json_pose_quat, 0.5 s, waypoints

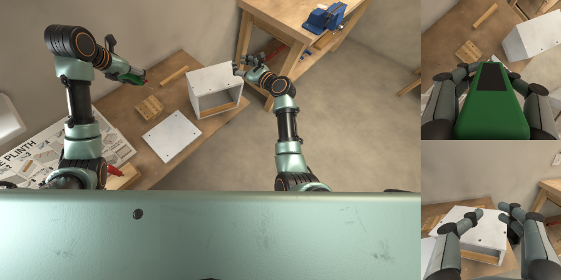R 699 -111 313, 82 52 -25, 54 -84 3, 26, tips 0 -22 146, 12 20 146, -12 21 146. L 574 269 353, 44 -18 -88, -11 -98 15, 35, tips 0 26 144, 12 -26 146, -12 -26 146. Base. Camera 116 2 820, 42 0 -91, 1 -100 0
{"right": {"position": [0.699, -0.111, 0.313], "rotation": [0.161, -0.756, -0.232, -0.591], "gripper": 0.026, "thumb": [0.000, -0.022, 0.146], "index": [0.012, 0.020, 0.146], "middle": [-0.012, 0.021, 0.146]}, "left": {"position": [0.574, 0.269, 0.353], "rotation": [0.083, 0.969, -0.035, 0.229], "gripper": 0.035, "thumb": [0.000, 0.026, 0.144], "index": [0.012, -0.026, 0.146], "middle": [-0.012, -0.026, 0.146]}, "base": [0.000, 0.000, 0.000]}

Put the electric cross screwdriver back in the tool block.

{"right": {"position": [0.698, -0.111, 0.319], "rotation": [0.161, -0.751, -0.233, -0.597], "index": [0.012, 0.021, 0.147], "middle": [-0.012, 0.021, 0.147]}, "left": {"position": [0.522, 0.283, 0.351], "rotation": [0.074, 0.967, -0.096, 0.226], "gripper": 0.020, "thumb": [0.000, -0.015, 0.121], "index": [0.012, 0.009, 0.131], "middle": [-0.012, 0.009, 0.130]}}
